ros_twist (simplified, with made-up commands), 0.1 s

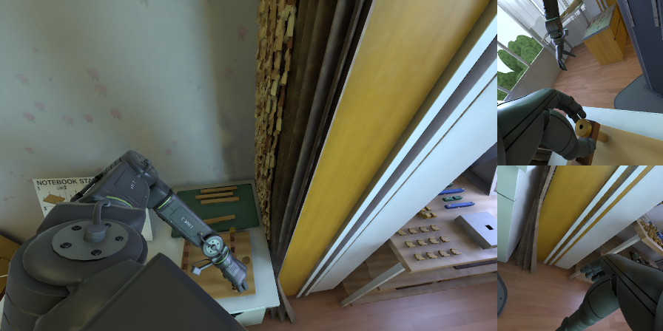R 222 -260 735, -9 -3 -100, 95 29 -10, 81, tips 13 -10 103, 18 89 104, 3 90 105, -11 90 102, -24 88 86. L 249 200 838, 0 1 -100, -1 100 1, 32, tips 13 -17 104, 20 -62 105, 6 -61 105, -8 -34 53, -18 -33 49. Base. Head 35 45. Camera 117 48 1597, 58 41 -70, 58 -81 0

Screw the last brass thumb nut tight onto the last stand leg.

right_twist: {linear: {x: 0.000, y: 0.000, z: 0.000}, angular: {x: 0.00, y: 0.00, z: 0.00}}
right_gripper: {position: 0.081}
right_thumb: {thumb_x: 0.000, thumb_y: 0.000, thumb_z: 0.000}
right_index: {index_x: 0.000, index_y: 0.000, index_z: 0.000}
right_middle: {middle_x: 0.000, middle_y: 0.000, middle_z: 0.000}
right_ring: {ring_x: 0.000, ring_y: 0.000, ring_z: 0.000}
right_little: {little_x: 0.000, little_y: 0.000, little_z: 0.000}
left_twist: {linear: {x: 0.001, y: 0.008, z: -0.001}, angular: {x: 0.09, y: -0.03, z: 0.69}}
left_gripper: {position: 0.032}
left_thumb: {thumb_x: 0.000, thumb_y: 0.000, thumb_z: 0.000}
left_index: {index_x: 0.000, index_y: 0.000, index_z: 0.000}
left_middle: {middle_x: 0.000, middle_y: 0.000, middle_z: 0.000}
left_ring: {ring_x: 0.000, ring_y: -0.001, ring_z: 0.010}
left_little: {little_x: 0.000, little_y: 0.000, little_z: 0.000}
cmd_vel: {linear: {x: 0.000, y: 0.000}, angular: {z: 0.00}}
head: {pan: 0.00, tilt: 0.00}
